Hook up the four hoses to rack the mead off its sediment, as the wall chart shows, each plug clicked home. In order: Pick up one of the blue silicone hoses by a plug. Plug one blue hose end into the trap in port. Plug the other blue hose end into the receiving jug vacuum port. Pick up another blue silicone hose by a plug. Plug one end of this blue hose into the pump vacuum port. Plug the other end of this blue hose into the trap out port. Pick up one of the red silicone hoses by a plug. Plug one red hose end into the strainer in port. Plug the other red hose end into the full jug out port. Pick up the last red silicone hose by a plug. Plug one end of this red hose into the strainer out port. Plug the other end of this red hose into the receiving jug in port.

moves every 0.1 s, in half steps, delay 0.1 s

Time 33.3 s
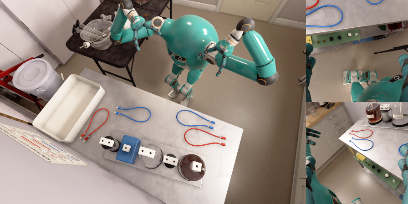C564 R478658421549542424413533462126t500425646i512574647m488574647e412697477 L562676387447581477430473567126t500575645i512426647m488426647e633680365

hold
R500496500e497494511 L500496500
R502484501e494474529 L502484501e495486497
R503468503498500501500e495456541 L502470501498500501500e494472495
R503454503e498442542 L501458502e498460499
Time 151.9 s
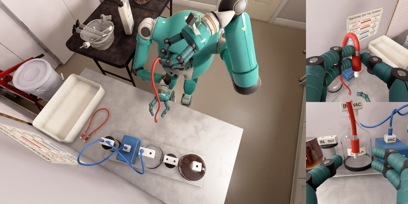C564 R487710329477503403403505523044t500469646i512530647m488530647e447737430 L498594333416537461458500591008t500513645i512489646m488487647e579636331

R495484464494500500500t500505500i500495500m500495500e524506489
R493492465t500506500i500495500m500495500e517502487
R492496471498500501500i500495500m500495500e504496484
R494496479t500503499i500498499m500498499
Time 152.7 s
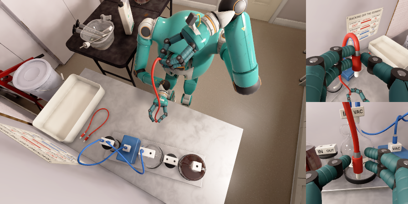C564 R485707320477499403403507523019t500483644i512519646m488519646e450736426 L498594333416537461458500591008t500513645i512489646m488487647e579636331

Rt500501502i500497501m500497501
Rt500501502i500497501m500497501
Rt500503501i500496500m500496500
Rt500505500i500495500m500495500
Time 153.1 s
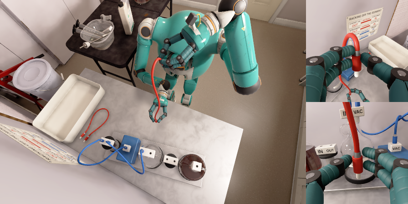C564 R485707320477499403403507523014t500484646i512515647m488516647e450736426 L498594333416537461458500591008t500513645i512489646m488487647e579636331

Rt500501500i500495500m500499500
Rt500504498i500498499m500497499
Rt500512494i500492496m500491496
Rt500520490i500487494m500485494
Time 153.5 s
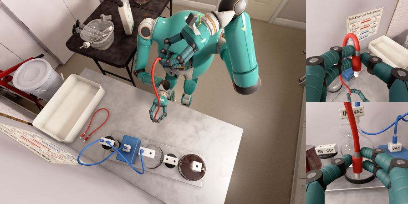C564 R485707320477499403403507523011t500486646i512513647m488515647e450736426 L498594333416537461458500591008t500513645i512489646m488487647e579636331

Rt500522489i500484493m500483493
hold
hold
Rt500520490
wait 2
R509494487500496500500 L508514483500496500500
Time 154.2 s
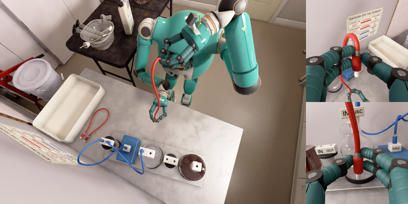C564 R485707320477499403403507523008t500488645i512512646m488514646e450736426 L498594333416537461458500591008t500513645i512489646m488487647e579636331

R517490477501494502500 L515530465498492501500
R519488470501490504500 L523542448497490503500
R521484470501488504500 L528550441497488503500
R520482468501486504500e485476467 L530556436496484501500
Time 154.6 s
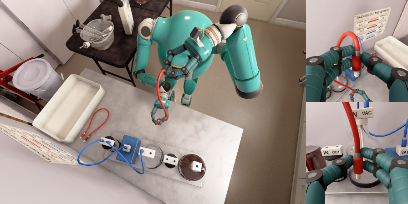C564 R489705315483499401402505517008t500488645i512512646m488514646e450734422 L502601324418535455452501588008t500513645i512489646m488487647e583642329

R524482465501484504500e482472463 L531560432494480502500
R525482462501480504500 L533562429493478504500
R525482460502478506500 L532562427491476505500
R524480456502480506500 L534558427491474505500
